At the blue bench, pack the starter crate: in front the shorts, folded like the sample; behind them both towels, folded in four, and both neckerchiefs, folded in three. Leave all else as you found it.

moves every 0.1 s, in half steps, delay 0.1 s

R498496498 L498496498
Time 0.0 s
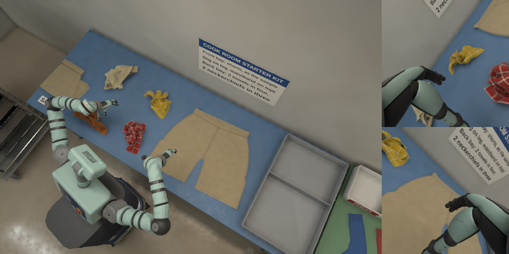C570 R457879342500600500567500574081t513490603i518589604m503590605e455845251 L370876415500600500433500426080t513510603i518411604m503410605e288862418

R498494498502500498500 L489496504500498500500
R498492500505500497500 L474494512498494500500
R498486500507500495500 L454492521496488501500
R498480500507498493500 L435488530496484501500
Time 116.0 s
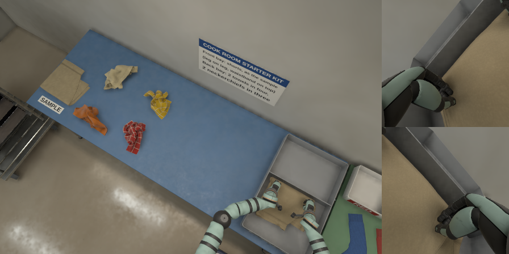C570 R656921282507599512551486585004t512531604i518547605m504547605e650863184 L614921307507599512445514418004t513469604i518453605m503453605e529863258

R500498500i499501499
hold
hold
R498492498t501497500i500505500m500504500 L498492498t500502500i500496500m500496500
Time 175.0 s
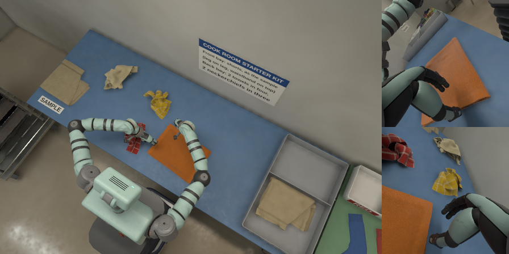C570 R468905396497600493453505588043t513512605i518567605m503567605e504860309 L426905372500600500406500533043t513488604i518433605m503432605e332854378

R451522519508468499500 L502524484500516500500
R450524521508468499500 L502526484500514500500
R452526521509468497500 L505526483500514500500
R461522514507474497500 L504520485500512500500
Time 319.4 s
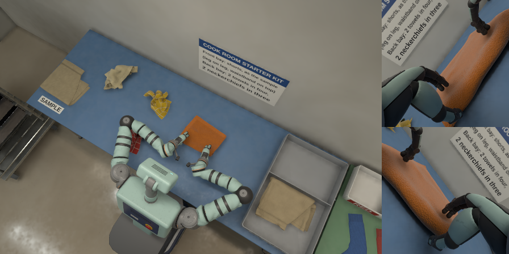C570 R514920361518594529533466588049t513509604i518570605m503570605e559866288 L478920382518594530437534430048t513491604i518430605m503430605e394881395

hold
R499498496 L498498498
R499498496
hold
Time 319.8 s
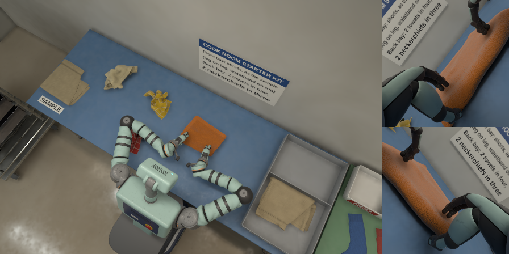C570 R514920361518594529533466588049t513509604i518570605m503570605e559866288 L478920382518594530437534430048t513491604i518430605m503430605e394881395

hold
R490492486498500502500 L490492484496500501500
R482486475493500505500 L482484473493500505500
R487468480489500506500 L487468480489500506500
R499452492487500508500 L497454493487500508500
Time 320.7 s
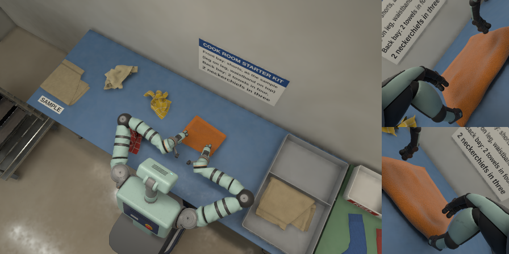C570 R514907359509598515536483592049t513509604i518570605m503570605e558856283 L478907381509598515435517426048t513491604i518430605m503430605e394870394

R529482537491504507500e494496511 L529482545489498506500
R532486541491504507500e494496515 L534486552489498506500
R533488546491504507500 L538488555491498505500
R535490546491506507500 L538490557491498505500
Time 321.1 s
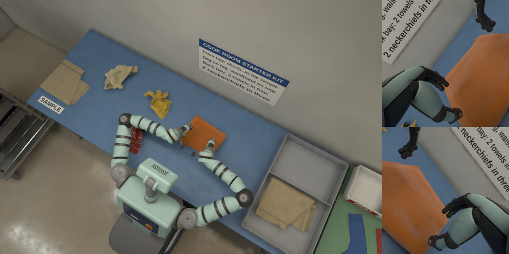C570 R520904367504600507539492592049t513509604i518570605m503570605e557854285 L484904390504600507435508424048t513491604i518430605m503430605e396870394

R535492546491506505500 L538494557491498505500
R536496544493506505500 L538498555493498505500
R534502542493508505500 L536502552493498503500
R534508540493510503500 L535508550493496503500
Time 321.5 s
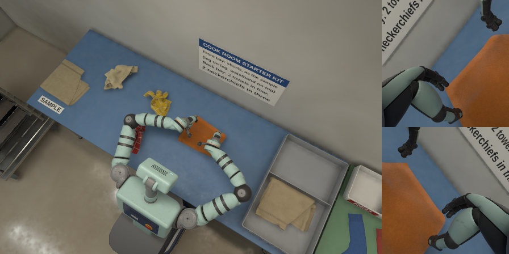C570 R528903377499600500543500590049t513509604i518570605m503570605e555856290 L492903403499600499436499423048t513491604i518430605m503430605e404871393

R534516540493510503500 L531518547495496503500
R533520537493510503500 L529522545495498503500
R526518530496508501500 L525520536
R517514521498506500500 L518516525500500502500
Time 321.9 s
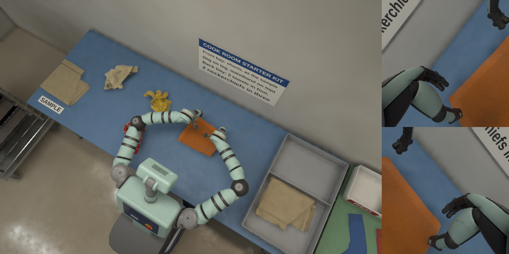C570 R535907386496600494549508587049t513509604i518570605m503570605e552859298 L500907413496600493438492422048t513491604i518430605m503430605e413874391

R507506509 L508508511
hold
R498496498
hold
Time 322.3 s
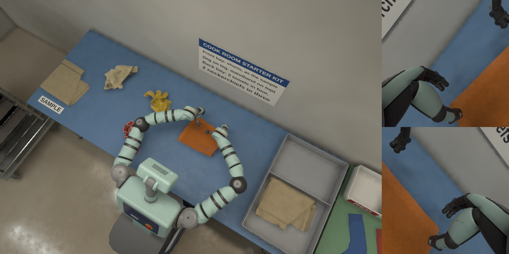C570 R538910389496600493552509585049t513509604i518570605m503570605e551861301 L503910417495600493438491422048t513491604i518430605m503430605e417876390

Rt500502500i500497500m500497500 Lt500498500i500502500m500502500
R498504502500502502500t500507500i500495500m500498500 L502504498498500500500t500493500i500504500
R495512503498502502500t500502500i500498500 L505512497t500498500i500502500
R495520507498504502500t500508500i500495500m500497500 L507520495498500502500t500492500i500505500m500503500
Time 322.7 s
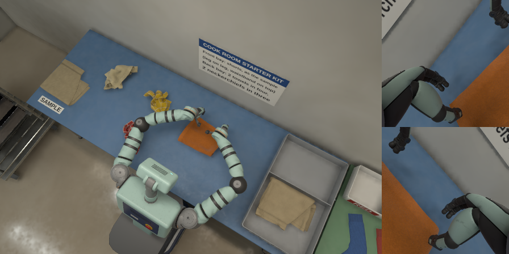C570 R538910390495600493552509585045t513510604i518568605m503569605e550861301 L503910417495600492438491422045t513489604i518432605m503431605e417876390

R495526509498506502500t500498500i500501500m500499500 L509526495t500502500i500499500m500501500
R495526505496506501500t500498500 L507526497498498502500i500499500
R496524501 L503524496
R498522500500502500500 L500522498498500500500
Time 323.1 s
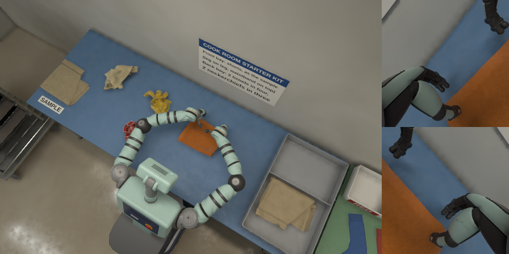C570 R537917392493599490555512582042t513512604i518567605m503567605e549864305 L505917417494599490439488422042t513488604i518433605m503433605e420880389

R498520498 L498520498
R498518498 L496518497
R498516498 L496518497
R498512498 L498512498
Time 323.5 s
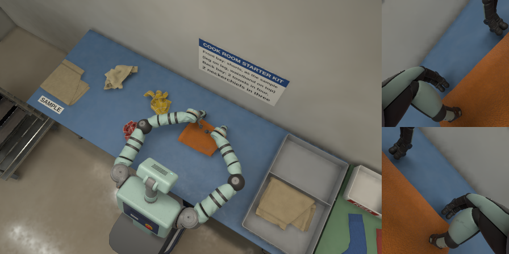C570 R537921392493599490556512582044t513511604i518567605m503567605e549866305 L505921417494599490439488422044t513489604i518433605m503432605e420882389

R498508498 L498506498
R498506498
Lt500500501
hold
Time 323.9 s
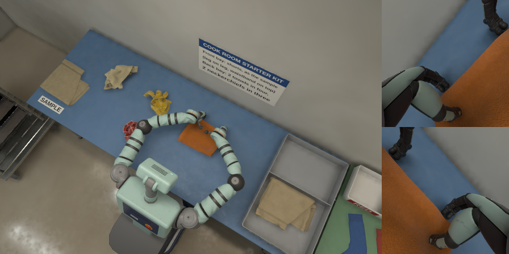C570 R537923392493599490556512582044t513511604i518567605m503567605e549868305 L505923416494599490439488422043t513489604i518433605m503432605e419883389

hold
Rt500501501
Rt500506500i500495500m500495500 Lt500495500i500505500m500505500
R498502498t500505500 L498500498
Ri500495500m500495500 Li500505500
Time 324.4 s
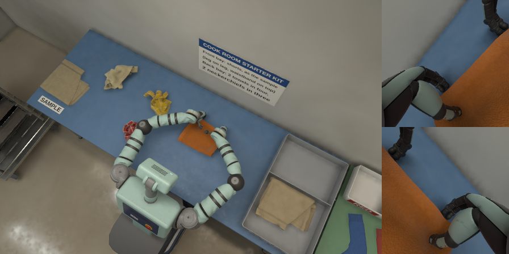C570 R537923392493599489556513582040t512512604i518564605m503564605e549868305 L505923416494599489439488422039t513487605i518436605m503436605e420883389

Rt500505500i500495500m500495500 Lt500495500i500505500m500504500
Ri500495500m500495500 Li500505500m500504500
Ri500495500m500495500 Lt500495499i500505500m500504500
Rt501505500i500495500m500495500 Lt500494499i500505500m500504500
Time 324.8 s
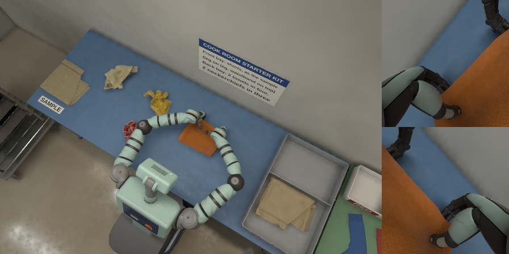C570 R537923391493599490556513582034t512512604i518559605m504559605e549868305 L505923416494599489439488422033t513486605i518441605m504440605e420883389

Rt501506500i500495500m500495500 Li500505500m500504500
Ri500495500m500495500 Lt500495500i500505500m500504500
Rt501501500i500495500m500495500 Lt500495500i500505500m500504500
Ri500495500m500495500 Lt500495500i500505500m500504500
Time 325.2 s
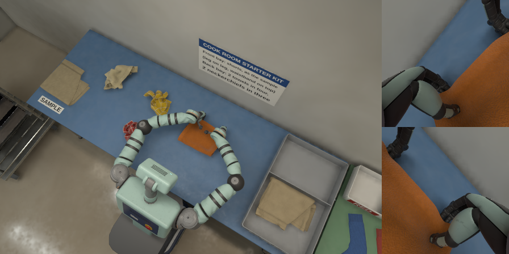C570 R537923391493599489556513582028t512512605i518553605m504552605e549868305 L505923416494599489439488422024t513483605i518447605m504445605e420883389

Ri500495500m500495500 Lt500494500i500505500m500504500
Ri500494500m500495500 L498502500t500493500i500505500m500504500
Rt500502500i500494500m500495500 Lt500498500i500506500m500504500
Ri500494500m500495500 Li500506500m500505500
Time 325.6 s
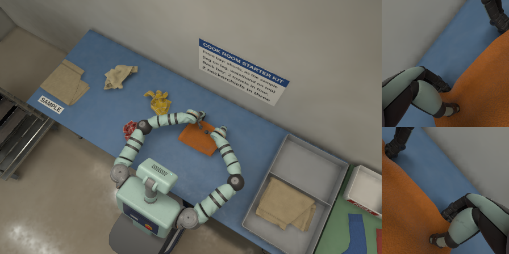C570 R537923392493599490556513582024t512512604i518548606m504547605e549868305 L505923416494599489439488422018t513482605i518452606m504449605e420883389

Ri500493499m500495500 Li500506499m500505500
Ri500492498m500495500 Li500507498m500505500
Rm500494500 Li500507498m500505500
Rt501511499i499494498m500498499 Lm500505500
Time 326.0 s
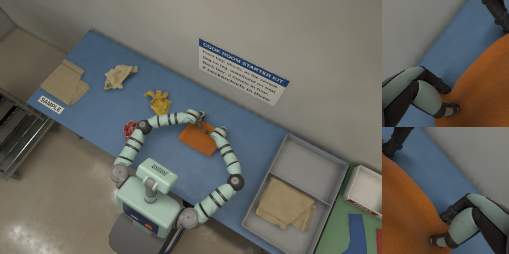C570 R537923392493599490556513582018t512511605i519542606m503541606e549868305 L505923416494599489439488422014t513483605i518458605m504455605e420883389

Rt502526495i498486494m500494496 Lm500505500
Rt504539488i496478488m501491493 Lm500506500
Rt504539485i497477486m501489494 Lt501486498i499505498m500503499
Rt504534485m501491496 Lt502472492i498514493m501507495
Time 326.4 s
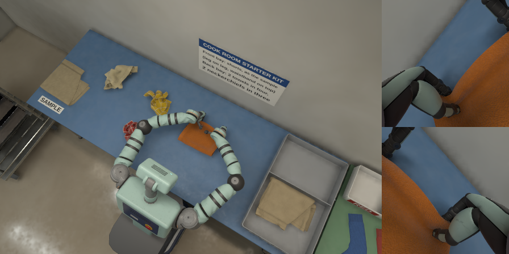C570 R537923392493599490556512582000t513522604i517536603m504534601e549868305 L505923416494599489439488422011t513484605i518460605m503460606e420883389

Ri497480487 Lt504460484i496521487m501510492
Rt504534485 Lt505459482i496523486m501510493
R498504498
R499504496t504535484 L496504499t505464483
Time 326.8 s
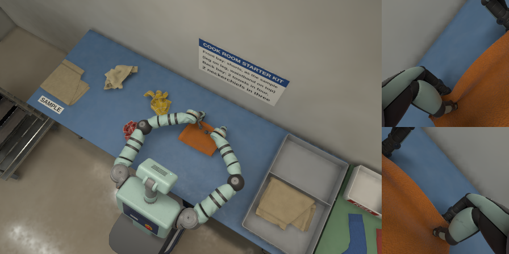C570 R537923391493599490556512582000t513523604i517537604m504534603e549868305 L505923416494599489439488422001t512477604i517463603m504464602e420883389

R499504496 Lt505462482m501508496
L496504499m501509496
R498504498
Rm501492495 L496506499
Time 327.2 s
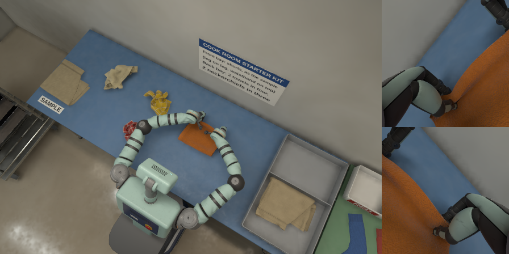C570 R537923391493599490556512582000t513524604i518537604m504534603e549868305 L505923416494599489438488422000t512477604i518463604m504464603e419883389

R497506495 Lm501509495
L494504499
Lt505462482
R497506495 L496506499
L496506499
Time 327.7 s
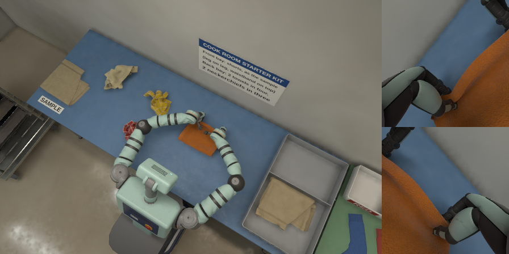C570 R536923391493599490556512582000t514524604i518537604m504534603e549867305 L505923415494599490439488422000t512476604i518463604m504464603e419883389

L494506499
R497506495 L494506499
hold
L494506497
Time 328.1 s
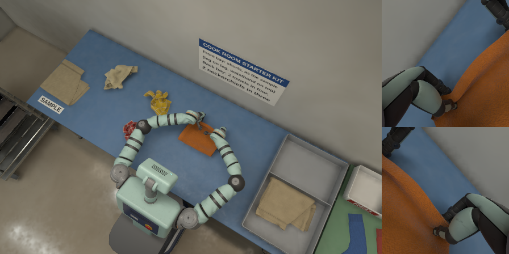C570 R536923390493599490556512582000t514524604i518537604m504534603e550867304 L504923415494599490439488422000t512476604i518463604m504464603e419883390

R497506495
hold
hold
hold
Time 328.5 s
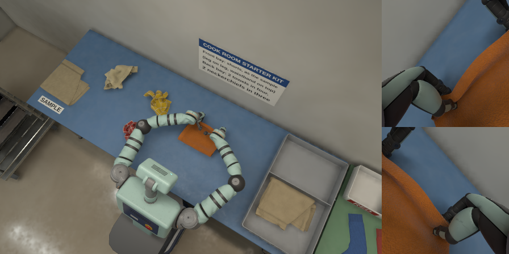C570 R536923390493599490556512582000t514524604i518538604m504534603e550867304 L504923415494599490439488422000t512476604i518463604m504464603e418883390

R497500495 L494500497
R497494495500500498500 L495492495502500500500
R497484493 L495482493
R495472491502500498500 L493474493502500498500t505462481m501510494
R495466491505500497500 L493466491
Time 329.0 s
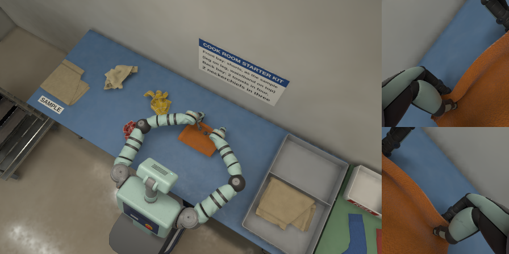C570 R535922390494599490556512582000t514525604i518538604m504534603e550866304 L504922414494599490439488422000t512476604i518463604m504464604e418882390

R495466493 L494466489502500498500
R495474493 L495474491502500498500
R497482495 L497482495502500498500
hold
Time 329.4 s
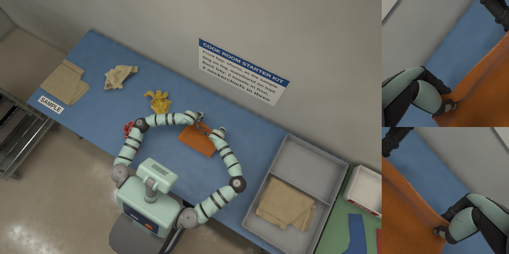C570 R535915388495600492556509582000t514525604i518538604m504534603e550862302 L503915413495600492438491422000t512476604i518463604m504464604e416879391

hold
hold
hold
R495490493502500498500 L495488493
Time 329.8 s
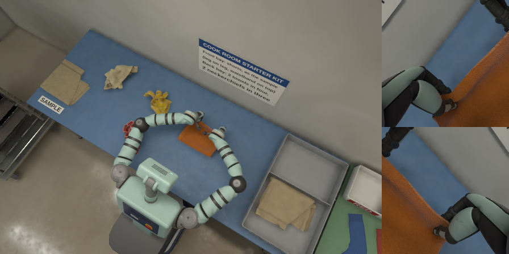C570 R535915388495600492556509582000t514525604i518538604m504534603e550862302 L503915413495600493438491422000t512476604i518463604m504464604e416879391

R494482489 L492478489
R490474484502500498500e499484496 L488470484502500498500
R487468480 L487464480502500498500
R485466477502500498500 L485462477502500498500
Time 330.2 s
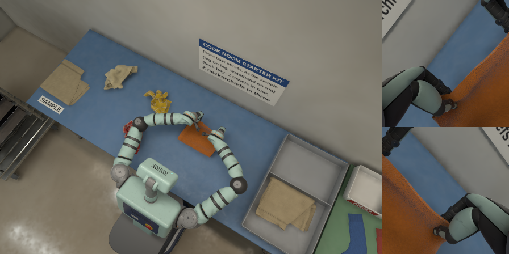C570 R533911386496600494556507582000t514525604i518538604m504534603e551860300 L501910410496600494438493422000t512476604i518463604m504464604e414876391

R485468477 L486462475502500498500
R485470477502500498500 L484464473502500498500
R486470475502500498500 L484466475502500498500
R484472475502500498500 L482466473
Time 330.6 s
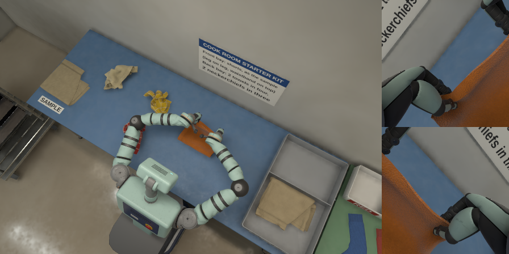C570 R531904381497600496556505583000t514525604i518538604m504534603e552855296 L498902405498600496438495422000t512476604i518463604m504464604e411872392

R484472473 L482468473502500500500
R482474473502500498500 L482472471
R482476473 L481472469502500498500
R482476471 L481472469
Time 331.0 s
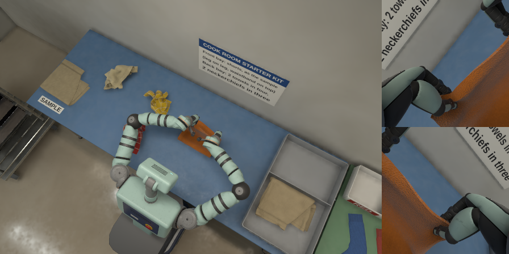C570 R527899376499600498556502583000t514525604i518538604m504534603e552851292 L495896399498600498438497421000t512476604i518463604m504464604e408867392

R481476469500500500500 L479474468
R479478468 L479476468500500500500
R479480468500500498500 L479476464
R479480466502500498500 L477478464502500500500
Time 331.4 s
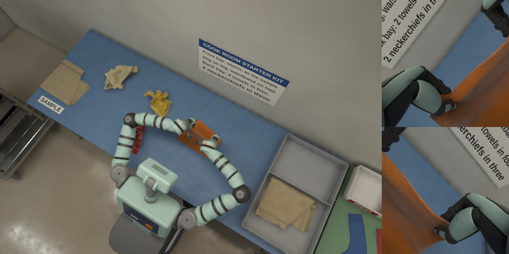C570 R523894368499600499556501583000t514525604i518538604m504534603e552847287 L490890391499600499438498421000t512476604i518463604m504464604e404861391

R479482466 L477480464502500498500
R482484473 L480484471
R487488480500500500500 L487488480
R494494489 L494494489
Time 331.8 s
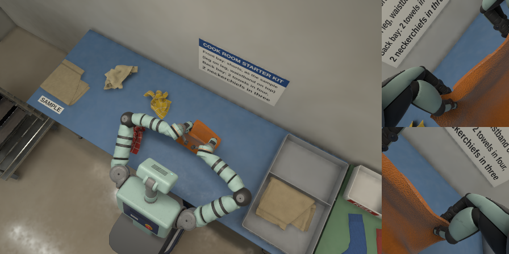C570 R519891362500600500556500583000t514525604i518538604m504534603e553844284 L486887385500600500438500421000t512476604i518463604m504464604e402857391

L497496495
hold
hold
hold
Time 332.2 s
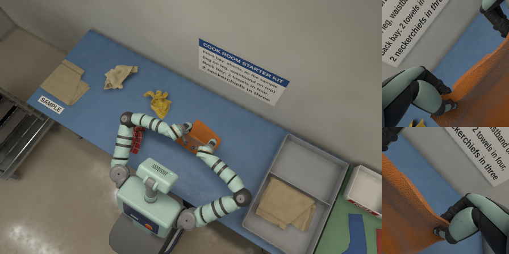C570 R519891362499600500556500583000t514525604i518538604m504534603e553844283 L486887385500600500438500421000t512476604i518463604m504464604e402857391

hold
hold
hold
hold
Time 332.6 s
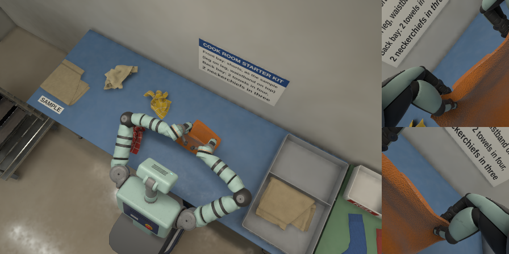C570 R519891362499600500556500583000t514525604i518538604m504534603e553844283 L486887385500600500438500421000t512476604i518463604m504464604e402857391

hold
hold
R500482498500498498500 L498486498
R502468500502498498500 L500474498502500498500
